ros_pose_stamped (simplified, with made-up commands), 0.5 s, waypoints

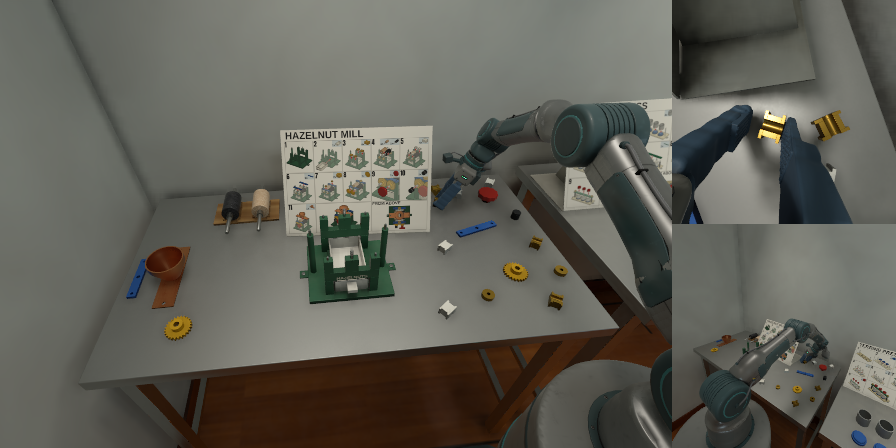R 774 66 18, 7 43 -90, 88 -45 -15, 40. Base. Camera -80 459 713, 74 -5 -67, -8 -100 -2
pose: {position: {x: 0.7736, y: 0.0664, z: 0.0177}, orientation: {x: -0.839, y: -0.495, z: -0.143, w: 0.172}}
gripper: {position: 0.0400}
base: {forward: 0.0000, left: 0.0000, turn_left: 0.000}

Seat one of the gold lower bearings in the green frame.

pose: {position: {x: 0.7728, y: 0.0670, z: 0.0212}, orientation: {x: -0.839, y: -0.495, z: -0.143, w: 0.172}}
gripper: {position: 0.0000}
